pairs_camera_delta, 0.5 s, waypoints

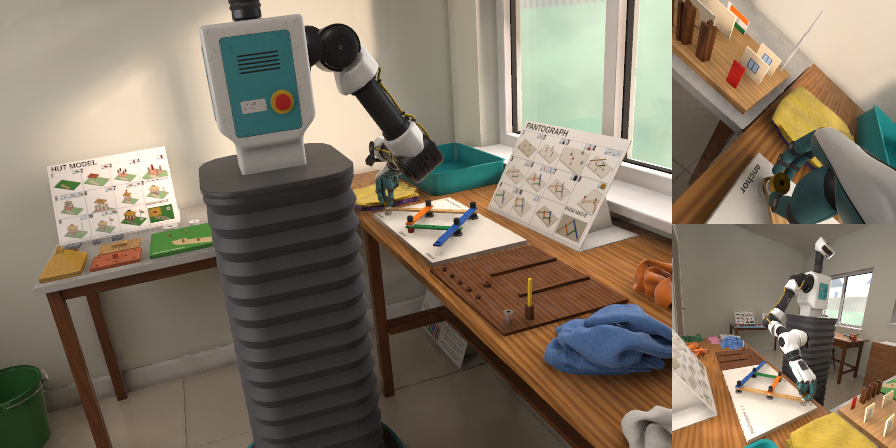R 166 -74 1850, 12 94 33, -39 -26 88, 17, tips 14 30 124, 24 62 126, 7 63 125, -10 42 57, -21 41 52. Base. Camera 634, -12 -93 -34

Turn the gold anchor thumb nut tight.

position x=-1 y=+0 z=-1 rotation rx=+7.2 ry=+53.5 rz=+19.0 grip=-15 thumb thumb_x=+3 thumb_y=+18 thumb_z=-6 index index_x=-2 index_y=-9 index_z=-3 middle middle_x=-1 middle_y=-10 middle_z=-4 ring ring_x=-1 ring_y=+1 ring_z=-1 little little_x=+0 little_y=+1 little_z=-1 | base forward=+0 left=+0 turn_left=+0.0
